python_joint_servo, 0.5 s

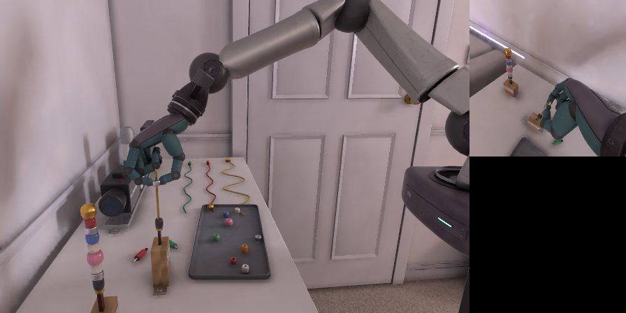R joints 42 50 57 86 -25 30 0, 650 45 189, -8 30 -95, 97 25 0, 4, tips 17 33 107, 18 58 108, 6 45 63, -10 43 56, -22 42 51. Torso joints 627. Base. Camera 507 572 401, 1 -96 -28, -100 -1 0
arm.servo_j([0.737, 0.877, 0.988, 1.509, -0.429, 0.515, -0.002])
arm.gripper.move(0.004)
arm.move_thumb(0.017, 0.033, 0.107)
arm.move_index(0.018, 0.058, 0.108)
arm.move_middle(0.006, 0.045, 0.063)
arm.move_ring(-0.010, 0.043, 0.056)
arm.move_little(-0.022, 0.042, 0.051)
torso.move(0.627)
base.move(0.000, 0.000, 0.000)

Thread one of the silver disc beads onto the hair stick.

arm.servo_j([0.790, 1.042, 1.040, 1.504, -0.431, 0.480, -0.057])
arm.gripper.move(0.000)
arm.move_thumb(0.017, 0.037, 0.105)
arm.move_index(0.020, 0.052, 0.104)
arm.move_ring(-0.010, 0.042, 0.056)
arm.move_little(-0.021, 0.042, 0.051)
